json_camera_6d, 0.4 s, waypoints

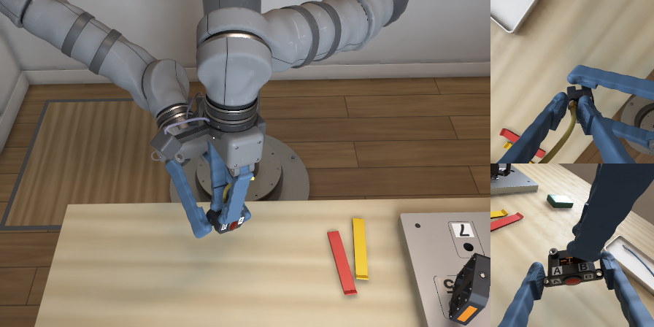R -37 87 724, 43 87 -23, -66 13 -74, 72. L -29 64 681, -6 76 65, -45 -60 66, 13. Camera 698, -2 -62 -78
{"right": {"position": [-0.037, 0.087, 0.724], "rotation": [0.616, -0.467, -0.635, -0.662, 0.130, -0.738], "gripper": 0.072}, "left": {"position": [-0.029, 0.064, 0.681], "rotation": [-0.892, 0.248, -0.379, -0.448, -0.602, 0.661], "gripper": 0.013}}

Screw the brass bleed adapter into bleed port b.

{"right": {"position": [-0.037, 0.087, 0.723], "rotation": [0.616, -0.467, -0.635, -0.662, 0.130, -0.738], "gripper": 0.062}, "left": {"position": [-0.029, 0.064, 0.680], "rotation": [-0.139, 0.633, -0.762, -0.988, -0.140, 0.063], "gripper": 0.013}}
